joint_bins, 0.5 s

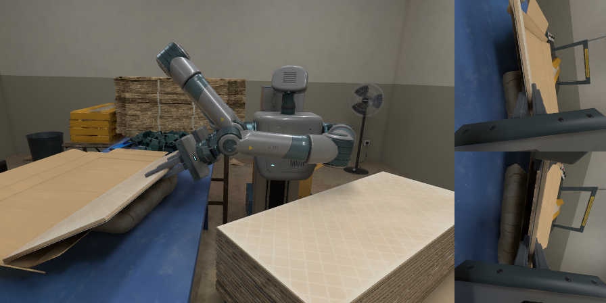R joints -29 146 27 142 104 -108 83, 351 -471 169, -15 -88 -46, -9 -45 89, 9. L joints 95 -20 -84 65 101 -33 -105, 523 -500 171, -1 -89 -45, -9 -45 89, 9. Torso joints 479. Camera 1285 -274 465, -96 0 -27, -1 100 2

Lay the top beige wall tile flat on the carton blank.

128 128 127 128 127 128 128 0 131 129 125 128 132 129 127 1 127
